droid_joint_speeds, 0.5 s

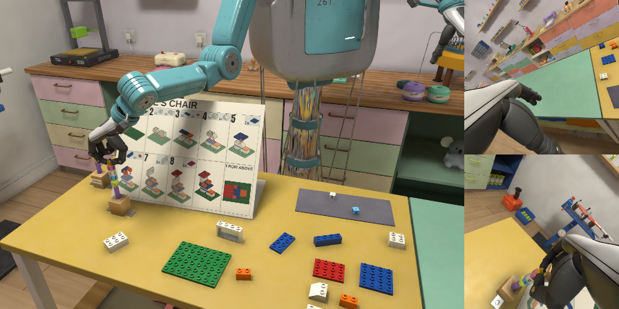R joints 20 20 57 67 -38 -79 67, 234 -701 147, 1 1 -100, -56 -83 -1, 3, tips 17 34 106, 18 58 107, 7 45 63. L joints 47 44 -54 134 32 -99 66, 400 171 349, 0 0 -100, -100 0 0, 96, tips 15 12 123, 21 -106 124, 4 -106 125. Torso joints 523. Base. Camera 1034 -637 580, -83 27 -49, 32 95 -2

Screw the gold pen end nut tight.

[0.09, 0.04, 0.00, -0.14, -0.12, -0.08, 0.23, 1.00, 0.000, 0.000, 0.000, 0.000, 0.000, 0.000, 0.000, 0.000, 0.000, 0.00, 0.00, 0.00, 0.00, 0.00, 0.00, 0.00, 0.00, 0.000, 0.000, 0.000, 0.000, 0.000, 0.000, 0.000, 0.000, 0.000, 0.000, 0.000, 0.000, 0.000]
